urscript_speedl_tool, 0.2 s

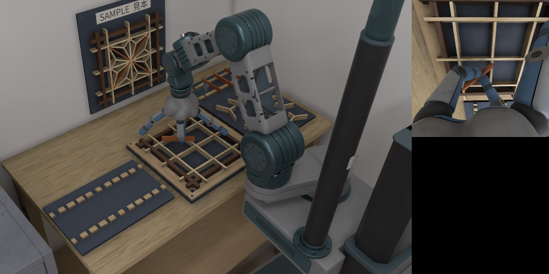R -31 895 1072, 4 100 1, -4 1 -100, 0, tips 0 -10 158, 129 0 133, 0 9 157, -121 0 140. Base. Camera 1759, 3 64 77, 100 -5 0

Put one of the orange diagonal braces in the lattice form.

speedl(in_tool([0.004, 0.000, 0.007, 0.00, 0.00, 0.00]), a=5)
rq_move(255)
set_thumb([0.000, 0.000, 0.000])
set_index([0.000, 0.000, 0.000])
set_middle([0.000, 0.000, 0.000])
set_ring([0.000, 0.000, 0.000])
set_base([0.000, 0.000, 0.00])
